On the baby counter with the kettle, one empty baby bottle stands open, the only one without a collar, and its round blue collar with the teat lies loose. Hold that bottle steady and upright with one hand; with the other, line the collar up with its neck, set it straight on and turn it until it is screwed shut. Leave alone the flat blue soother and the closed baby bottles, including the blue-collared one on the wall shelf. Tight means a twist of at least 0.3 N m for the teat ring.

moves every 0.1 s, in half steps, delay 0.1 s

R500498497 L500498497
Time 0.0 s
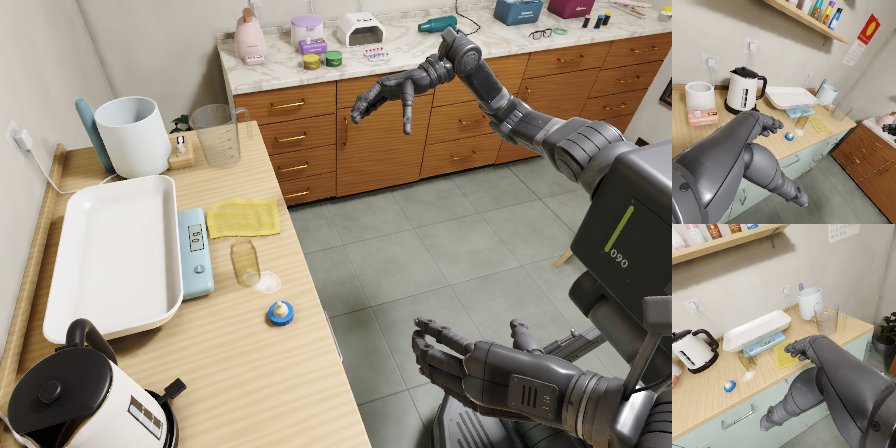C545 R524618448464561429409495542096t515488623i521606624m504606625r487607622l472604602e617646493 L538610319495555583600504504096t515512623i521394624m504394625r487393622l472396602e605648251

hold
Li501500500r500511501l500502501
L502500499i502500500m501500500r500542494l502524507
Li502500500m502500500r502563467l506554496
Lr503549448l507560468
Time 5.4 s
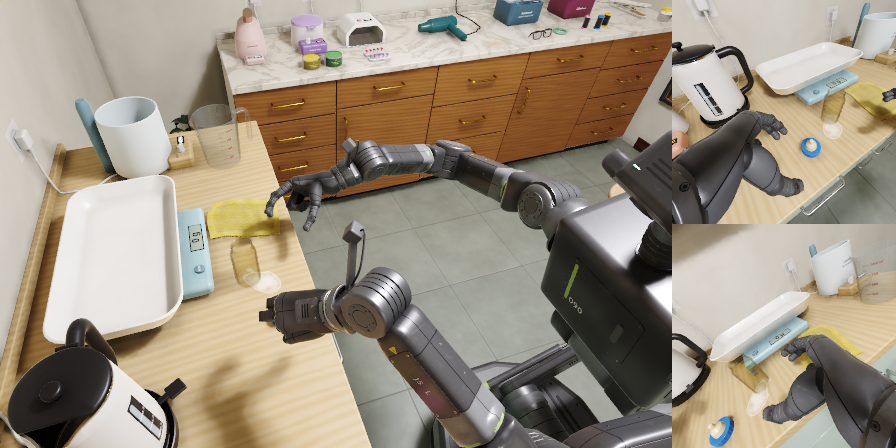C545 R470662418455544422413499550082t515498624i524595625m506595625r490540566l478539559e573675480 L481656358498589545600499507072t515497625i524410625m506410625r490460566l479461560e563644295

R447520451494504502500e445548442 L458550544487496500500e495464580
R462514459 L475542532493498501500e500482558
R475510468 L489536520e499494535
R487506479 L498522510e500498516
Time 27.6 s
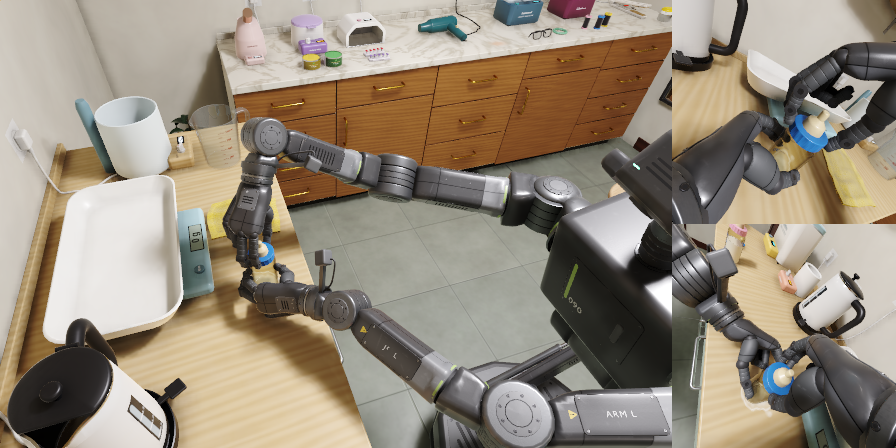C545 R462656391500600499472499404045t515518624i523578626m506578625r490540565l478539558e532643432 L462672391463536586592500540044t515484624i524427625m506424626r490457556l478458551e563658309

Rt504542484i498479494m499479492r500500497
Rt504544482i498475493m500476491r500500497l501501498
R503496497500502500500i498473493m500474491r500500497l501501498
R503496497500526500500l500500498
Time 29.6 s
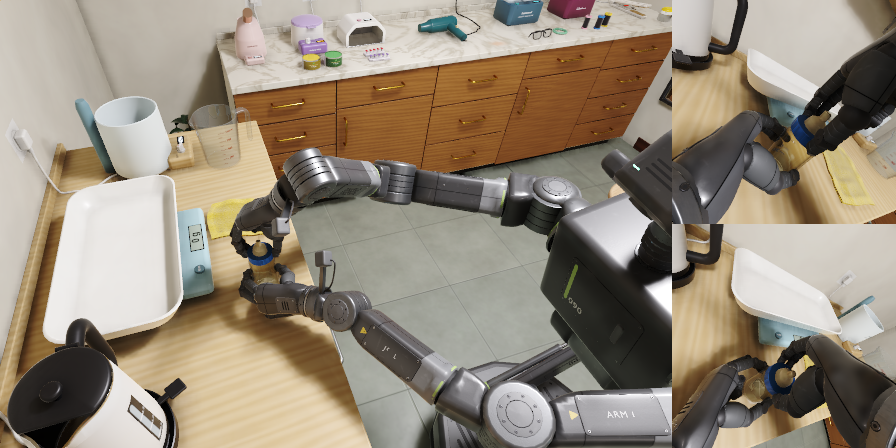C545 R462656391500600500403500524042t510519624i525575625m507577626r490543556l478542551e533648435 L462673391464536586592499539044t515484624i524426625m506424626r490457556l478458551e563657309

R503496497500508500500t513534490i497483496 Lt503460487i498520495m500521493
R503496497500518500500
R503496497500522497500
hold
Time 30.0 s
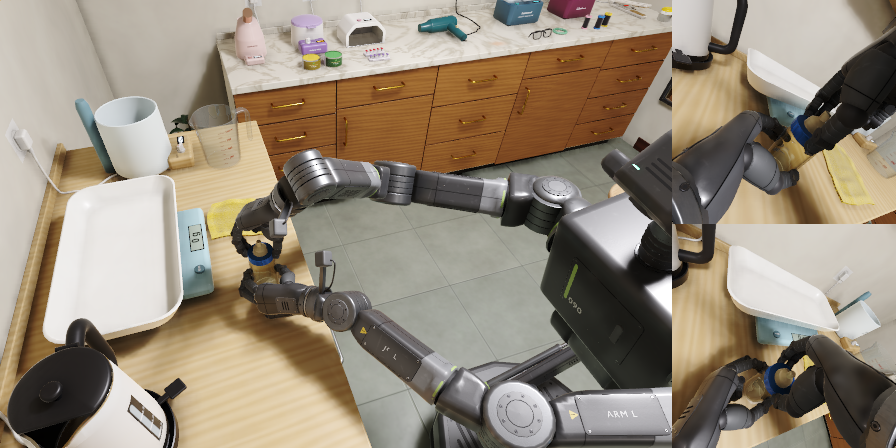C545 R462656391500600500405500532042t511518624i525575625m507576625r490543556l478542551e532648434 L462673391464536586592499539044t514484624i524426626m507423626r490457556l478458551e563657309

Rt514534489i496484496 Lt504461488
R503496500500504500500
hold
Rt512531491i497486497m499485495 Lt503467491i498517496m499518494
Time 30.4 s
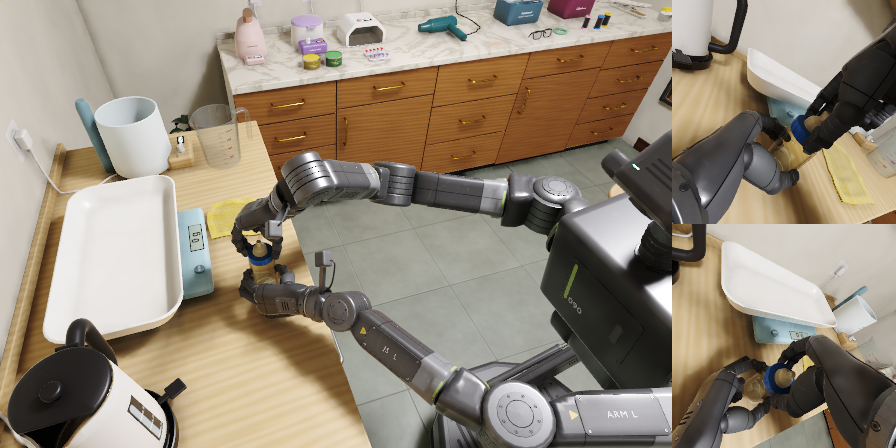C545 R462656391500600500406500533042t512518624i524575625m507576625r490543556l478542551e532648433 L462673391464536586592499538044t514484624i524426626m507423626r490457556l478458551e563657309

Rt505513498i499494499m500494498 Lt501486498i499507499m499508498
Rt499500500i500501500m500501500 Lt500499500i500501500m500501500
Rt500499500i500501500 Lt500499500i500501500m500501500
Rt501499500i500502500m500501500 Lt501492500i499503499m500503499r500503510l501503509
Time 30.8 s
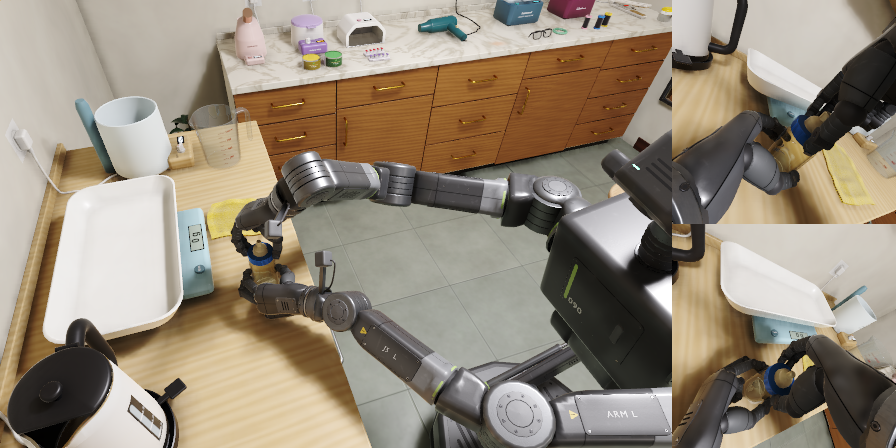C545 R462656391500600500406500534046t511516624i525577625m507577625r490543556l478542551e532648433 L462673391464536586592499539048t514486624i525425626m507422626r490457556l478458551e563657309

Rt501499500i500502500m500502500 Lt501483498i498507498m499506498r500503509l501503507
R504496499t501497500i500504500m500504500 Lt502472495i498512498m499511497r500501504l500501503
Rt501496499m500502500 Lt503462489i498518496m499517495r500500497l500499498
R503496497t501495500m500501500r500499502l500499501 Lt503465490i498517496r500500498
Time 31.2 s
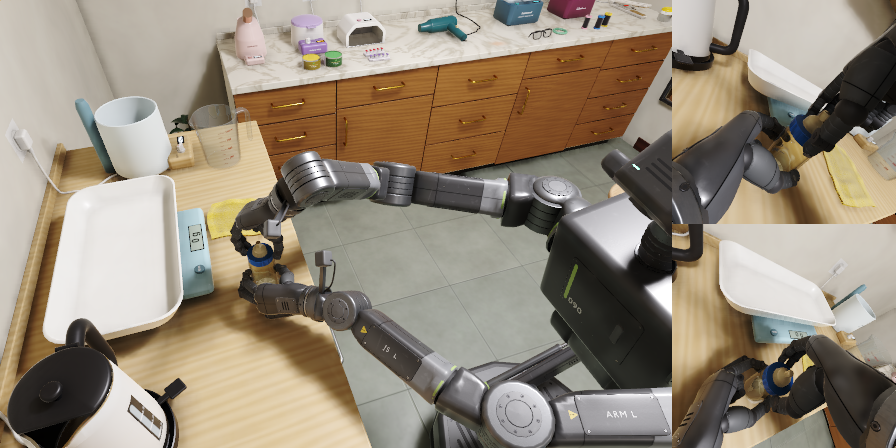C545 R463656391500600500406501534052t512513624i525581625m507580625r490543556l478542551e532647433 L462673391463535586592500540044t515484625i524426626m506423625r490459562l479460556e563657309

R502486499t502493500i499507500m500506500r500498504l501498503 Lt501485498i499507499m500507499r500500501l501500500
R504472499t502494500i499507500m500507500r501497505l501498506 Lt500502500i500499500m500499500r500500502l500500502
R510454499500500503500i499504500r500499506l500500504 Lt500502500r500500502
R516442500500500506500t501499500i500501500l500500502 Lt500502500i500498500m500498500l500501501
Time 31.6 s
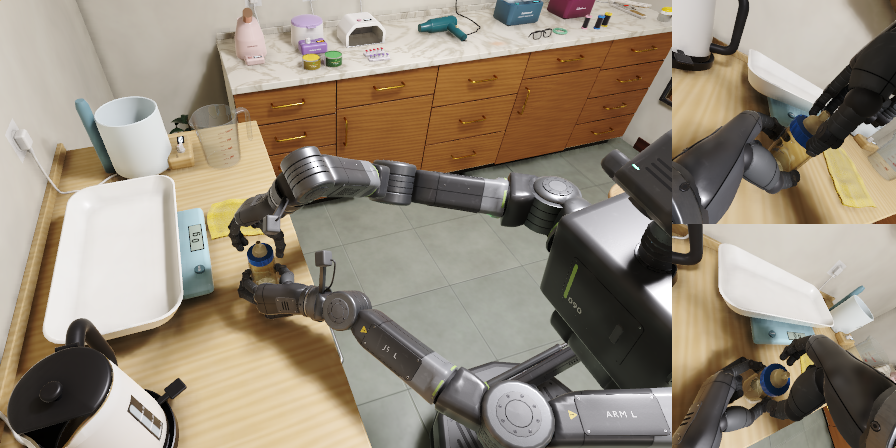C545 R463651391500600500406500535066t514506624i524587625m507587625r490540562l478540556e532645432 L462673391463535586592500540048t515486625i524424626m506421626r490460563l478460557e563658309

R534440503497500515500r500501503l500500502 Lt500502500i500498500m500498500
R552448505495500528500r500500502 Lt500504500i500495500m500496500
R567460511494500536500t501500500r500500502e519520565 L505494493t500509500i500489500m500491500r500500501l500500501
R576472511494500539500l501500501 L510490487t500511500i500486500m500488500r500500502l500500502
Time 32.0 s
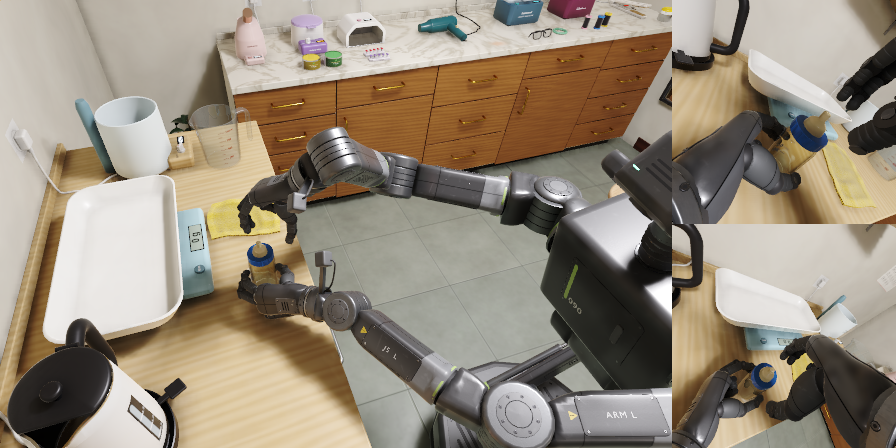C545 R471641393483598497407485535066t514506624i524587625m507587625r490541565l478540558e534645439 L462673391463535586592500540059t515491625i524418626m506416626r490460564l479461558e563657309

R580478510494500539500r500499501 L515484471
R580482507496500538500l501500501 L522480458m500496500
R569482507496500532500 L526472441e504490428
R555486506497500527500 L531466431e507484420
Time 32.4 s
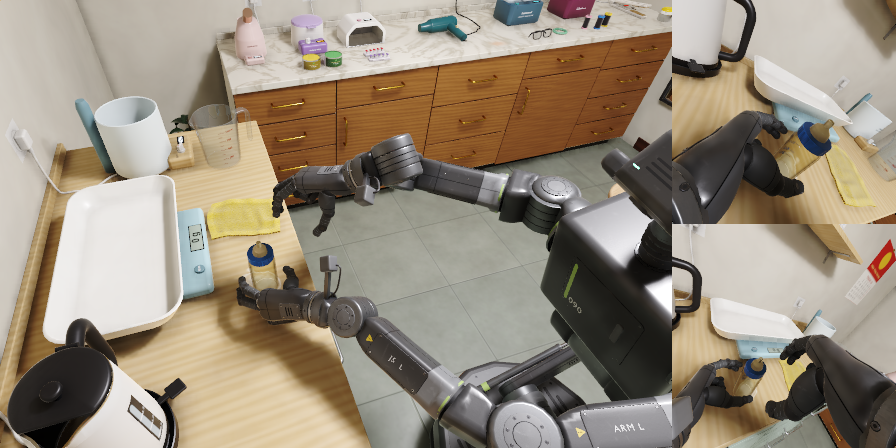C545 R485637395457590493415462536066t515506624i524587625m507587625r490540566l479540559e539650451 L465669383463535586592500540076t514499625i524408626m506408626r490460566l478461559e563657298

R535492504496500517500 L531462429e512480419
L532462430
L527464440t501499500
L522468446
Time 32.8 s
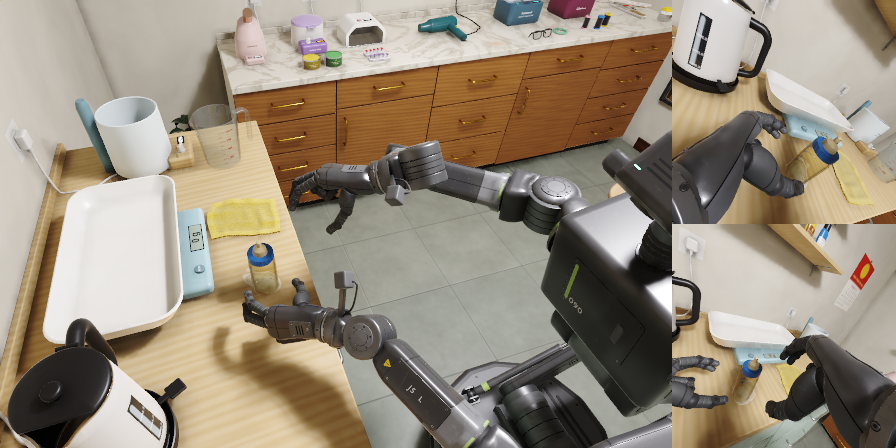C545 R489636395451587492418457537066t515506624i524587625m507587625r490540566l479540559e540651454 L471662369463535586592500540076t515499625i524408626m506408626r490460566l478461559e566654282

L517478467
hold
hold
hold
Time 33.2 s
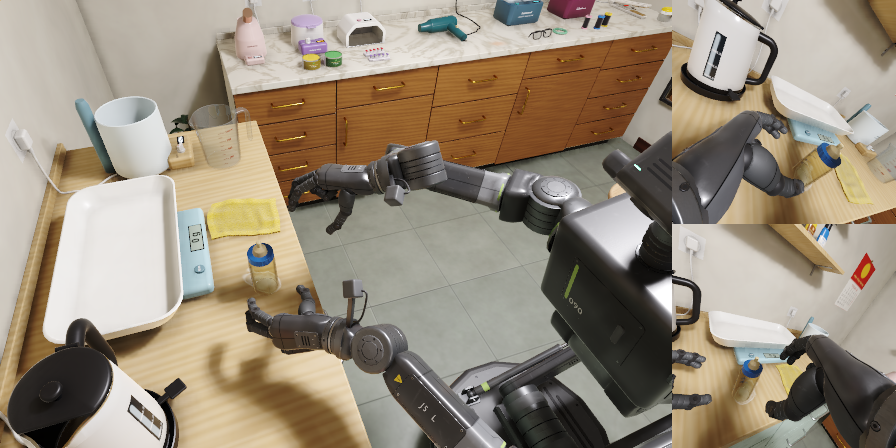C545 R489636395451587492417457537066t515506624i524587625m507587625r490540566l479540559e540651454 L473659365463535586592500540076t515498625i524408626m506408626r490460566l478461559e568653278

R503496497
hold
hold
hold
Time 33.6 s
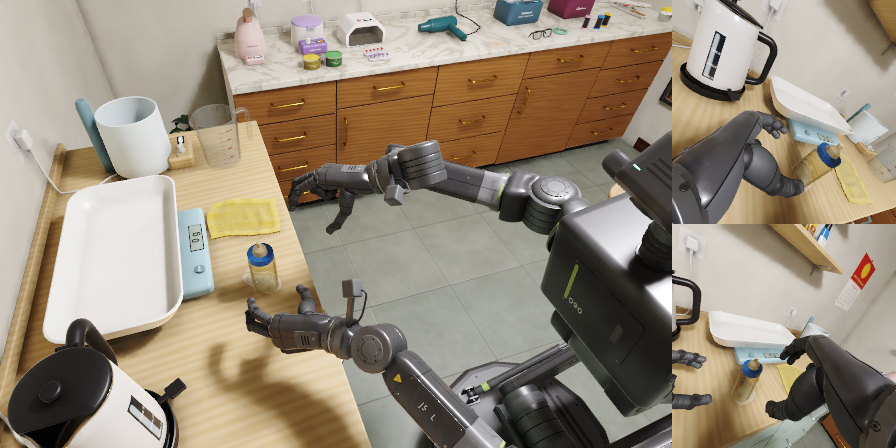C545 R489636395451587492417457536066t515506624i524587625m507587625r490540566l479540559e540651453 L473659365463535586592500540076t515498625i524408626m506408626r490460566l478461559e568653278

hold
hold
hold
hold
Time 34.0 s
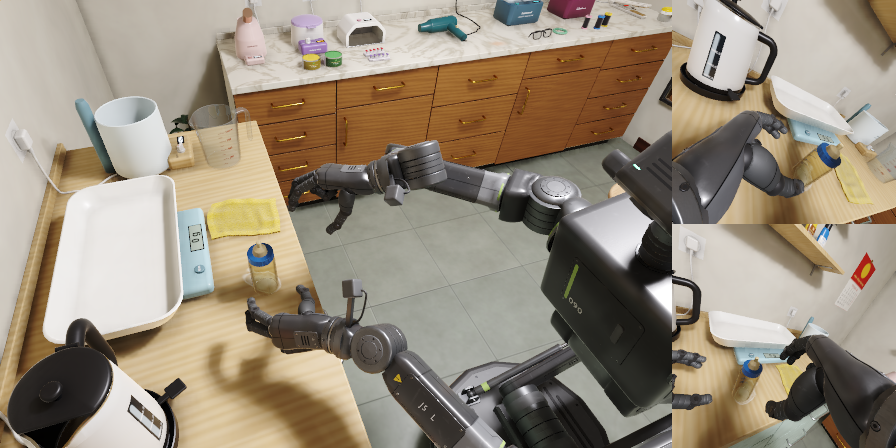C545 R489636395451587492417457536066t515506624i524587625m507587625r490540566l479540559e540651453 L473660365463535586592500540076t515498625i524408626m506408626r490460566l478461559e568653278

hold
hold
hold
hold
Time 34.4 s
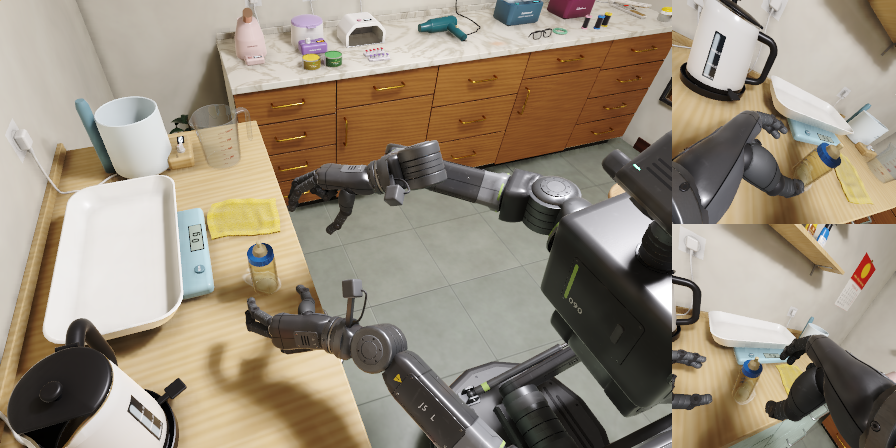C545 R489636395451587492417457536066t515506624i524587625m507587625r490540566l479540559e540651453 L473660365463535586592500540076t515498625i524408626m506408626r490460566l478461559e568653278

done
